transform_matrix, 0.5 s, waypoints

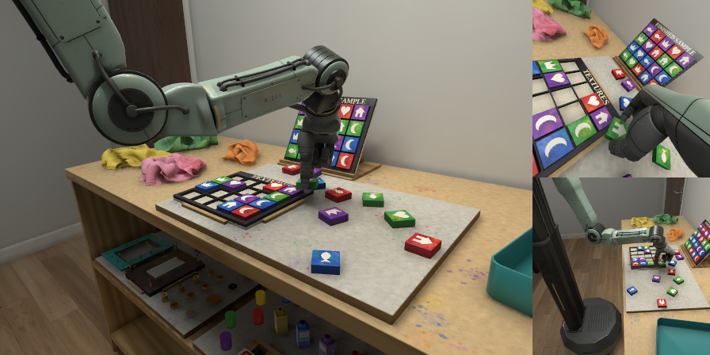R 587 -84 77, -18 4 -98, 87 47 -14, 24, tips 20 26 149, 19 86 150, 8 53 80, -14 50 71. Base. Camera -26 -542 348, 68 65 -33, 68 -73 -5
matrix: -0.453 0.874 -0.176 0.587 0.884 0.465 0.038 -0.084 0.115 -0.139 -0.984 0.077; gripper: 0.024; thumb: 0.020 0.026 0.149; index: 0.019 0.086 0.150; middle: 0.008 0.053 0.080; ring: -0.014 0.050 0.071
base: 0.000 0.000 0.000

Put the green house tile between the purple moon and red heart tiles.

matrix: -0.961 0.231 -0.152 0.545 0.255 0.953 -0.163 -0.004 0.107 -0.196 -0.975 0.075; gripper: 0.010; thumb: 0.020 0.031 0.148; index: 0.020 0.082 0.149; middle: 0.008 0.053 0.081
